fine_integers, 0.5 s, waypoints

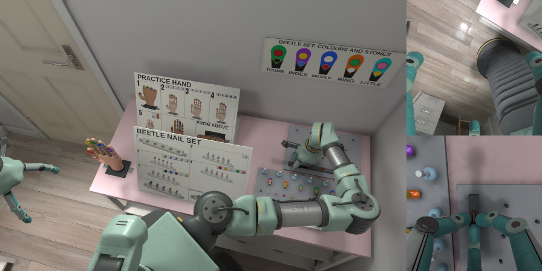R 37 -651 37, 12 7 -99, 5 -100 -7, 7, tips 0 -13 144, 9 5 144, -9 5 144. L 441 99 397, 0 0 -100, 0 -100 0, 142, tips 0 82 147, 71 -41 147, -71 -41 147. Base. Camera -131 -108 1149, 41 -28 -87, -68 -73 -8
3716,-65106,3715,-30647,-741,-1889,680,0,-1323,14442,913,536,14381,-896,527,14387,44109,9852,39734,-31398,-15,33,14210,0,8200,14657,7109,-4105,14653,-7108,-4105,14653,0,0,0

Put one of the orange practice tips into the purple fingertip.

3657,-65070,3666,-30651,-735,-1881,1467,0,-1554,14684,1299,764,14718,-1339,747,14688,44126,9857,39748,-31398,-14,27,14210,0,8202,14656,7110,-4105,14652,-7109,-4105,14653,-11,-3,-1
